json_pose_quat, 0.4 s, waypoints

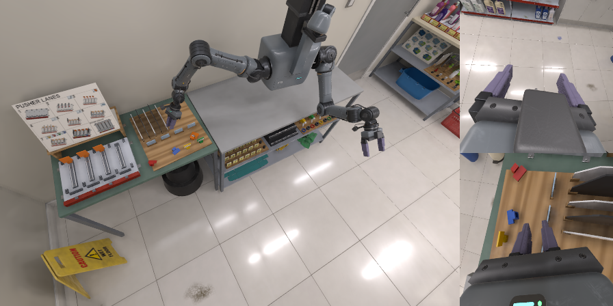R 21 -787 986, 32 -48 -82, -87 -50 -5, 24. L 674 219 1147, 78 0 -62, 0 -100 0, 94. Base. Camera 911 -749 2075, -45 21 -87, 35 94 4
{"right": {"position": [0.021, -0.787, 0.986], "rotation": [0.132, 0.821, -0.485, 0.272], "gripper": 0.024}, "left": {"position": [0.674, 0.219, 1.147], "rotation": [0.000, 0.901, -0.001, 0.435], "gripper": 0.094}, "base": [0.000, 0.000, 0.000]}

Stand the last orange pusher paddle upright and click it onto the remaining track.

{"right": {"position": [0.068, -0.669, 0.955], "rotation": [0.131, 0.865, -0.328, 0.357], "gripper": 0.042}}
